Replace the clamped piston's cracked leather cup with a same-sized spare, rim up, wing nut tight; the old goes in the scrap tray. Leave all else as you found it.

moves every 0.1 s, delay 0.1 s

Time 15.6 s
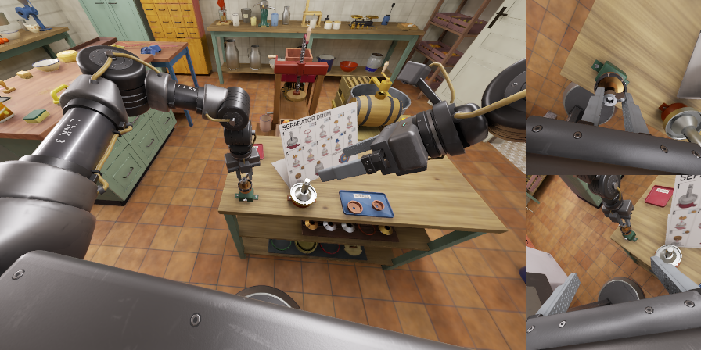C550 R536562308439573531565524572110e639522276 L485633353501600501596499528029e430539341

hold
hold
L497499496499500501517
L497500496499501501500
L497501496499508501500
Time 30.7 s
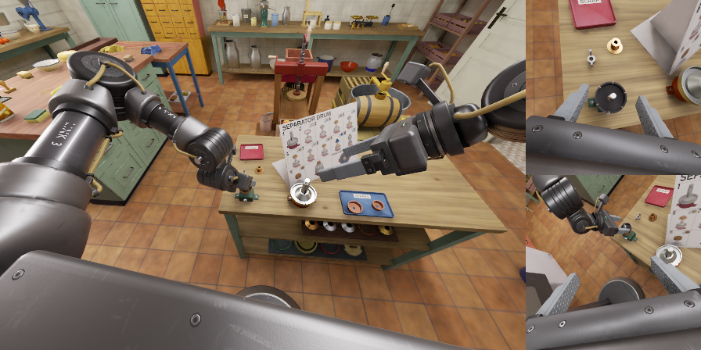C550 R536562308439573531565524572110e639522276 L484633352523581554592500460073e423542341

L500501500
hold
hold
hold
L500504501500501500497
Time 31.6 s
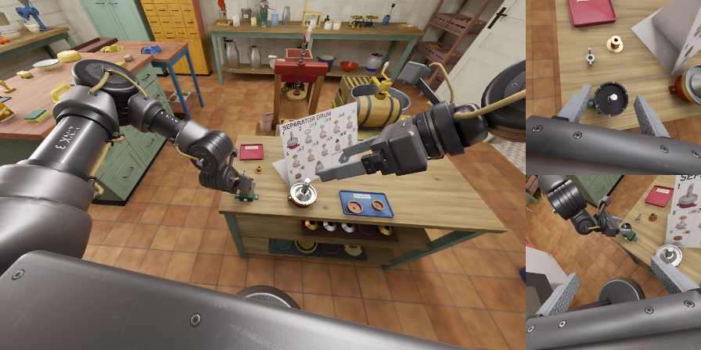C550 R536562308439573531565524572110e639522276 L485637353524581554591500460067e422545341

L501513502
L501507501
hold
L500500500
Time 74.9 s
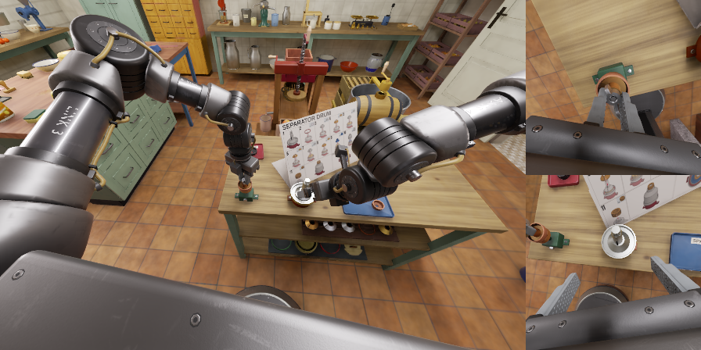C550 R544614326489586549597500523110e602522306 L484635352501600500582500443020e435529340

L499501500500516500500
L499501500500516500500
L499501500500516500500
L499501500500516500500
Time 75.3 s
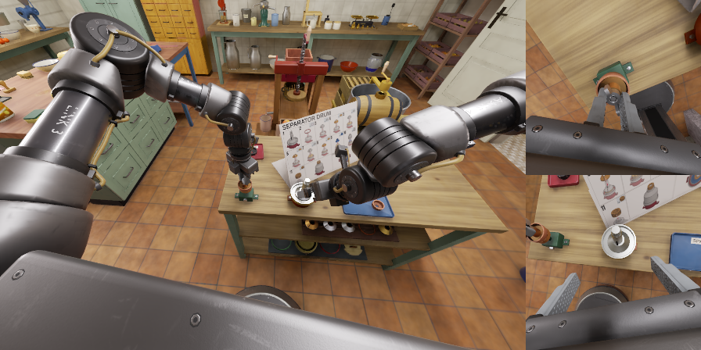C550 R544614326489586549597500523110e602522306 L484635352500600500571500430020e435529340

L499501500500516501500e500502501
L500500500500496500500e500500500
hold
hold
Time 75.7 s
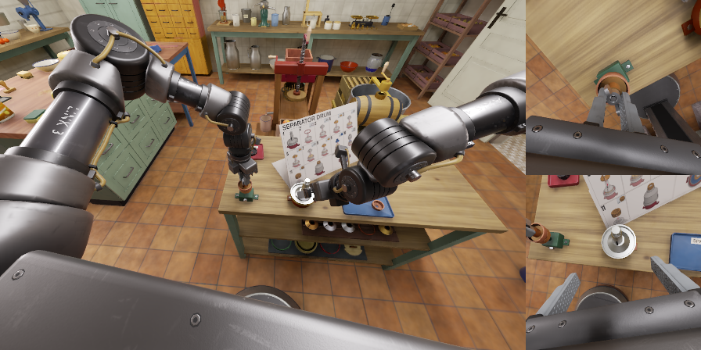C550 R544614326489586549597500523110e602522306 L485635352501600500567499426021e435529340

hold
hold
L500500500500498500530
hold
hold
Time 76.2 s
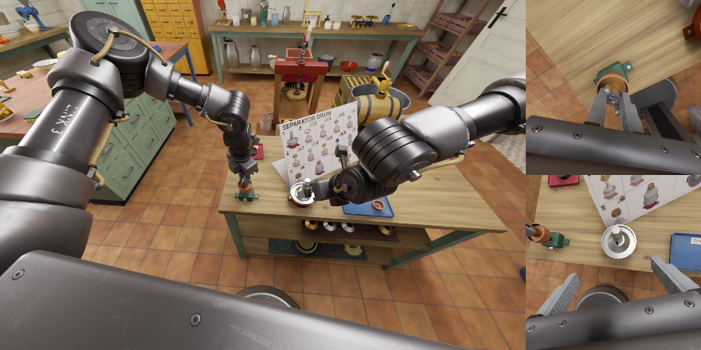C550 R544614326489586549597500523110e602522306 L485635352501600500569499427020e435528340

hold
hold
hold
L500496500
L500489500
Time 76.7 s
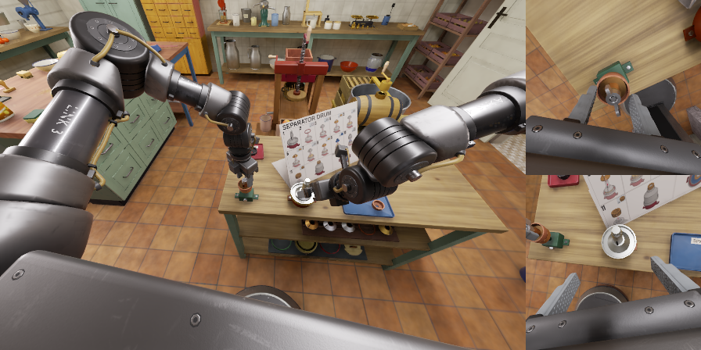C550 R544614326489586549597500523110e602522306 L485635352501600500570499428050e435529340

L499477498502500499540
L498465495506500498540
L496460491510500496540
L495463487515500494540
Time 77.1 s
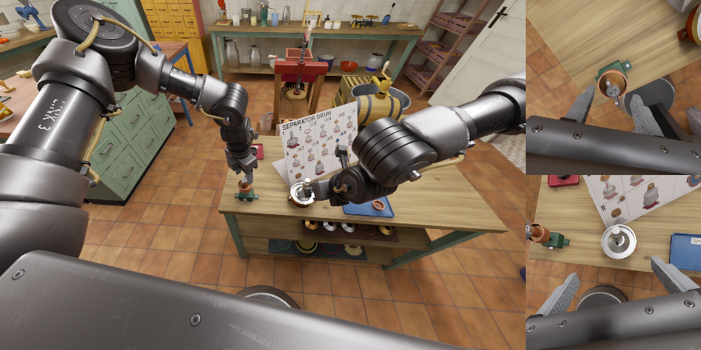C550 R544614326489587549597500523110e602522305 L484627351502600503570501428063e433523338

L493469485517500492533
L493472484519500492500
L494476486516500493500e487479488
L496482489512500495500
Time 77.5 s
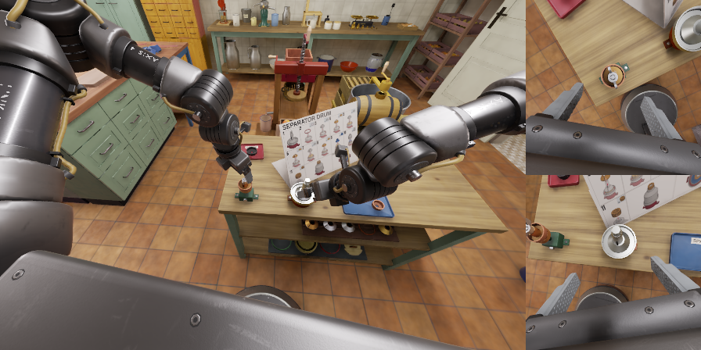C550 R544614326489586549597500523110e602522306 L482614346511596524570509430093e423513333

L498489493507500497500
L499494497
hold
L500500501500500500500
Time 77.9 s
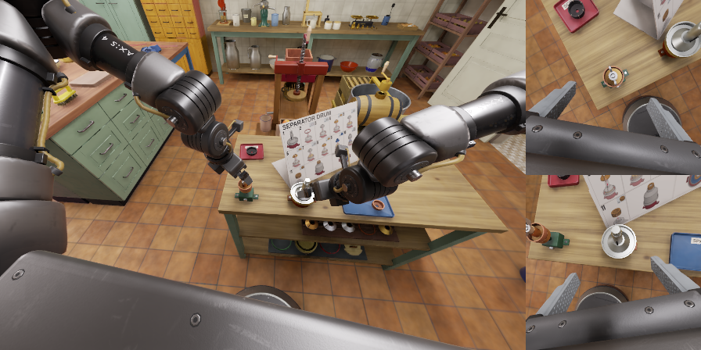C550 R544614326489586549597500523110e602522306 L481609343516592535571514431110e422508331

hold
hold
hold
hold
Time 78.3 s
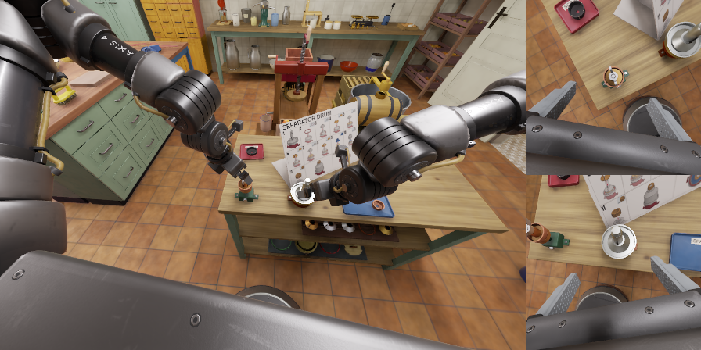C550 R544614326489586549597500523110e602522306 L481609343516592536571514431110e422508331

hold
hold
hold
hold
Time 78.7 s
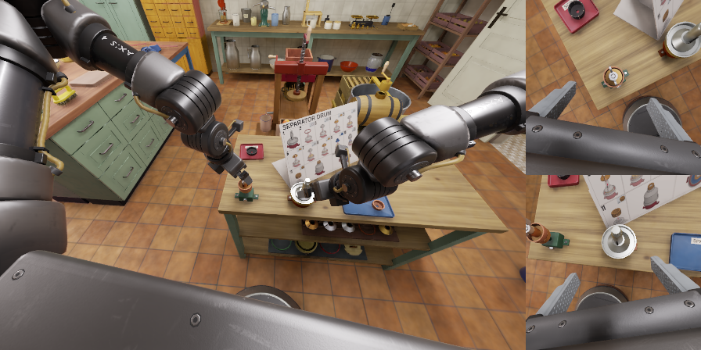C550 R544614326489586549597500523110e602522306 L481609343516592535571514431110e422508331

hold
hold
hold
hold
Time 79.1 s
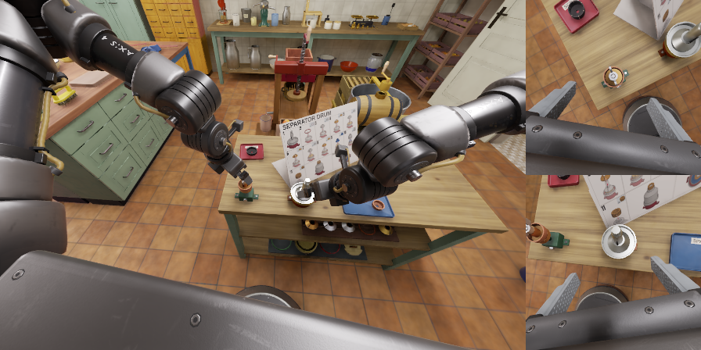C550 R544614326489586549597500523110e602522306 L481609343516592535571514431110e422508331

done
